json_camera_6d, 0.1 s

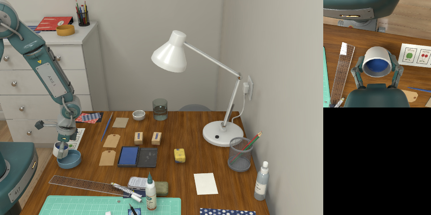R -378 165 1169, -31 84 45, -14 -51 85, 53. Base. Camera 790, -3 -86 -52
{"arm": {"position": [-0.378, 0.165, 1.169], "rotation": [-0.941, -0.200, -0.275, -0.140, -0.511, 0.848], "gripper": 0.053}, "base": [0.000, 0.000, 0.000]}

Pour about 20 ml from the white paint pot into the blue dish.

{"arm": {"position": [-0.378, 0.165, 1.169], "rotation": [-0.941, -0.199, -0.275, -0.140, -0.511, 0.848], "gripper": 0.047}, "base": [0.000, 0.000, 0.000]}
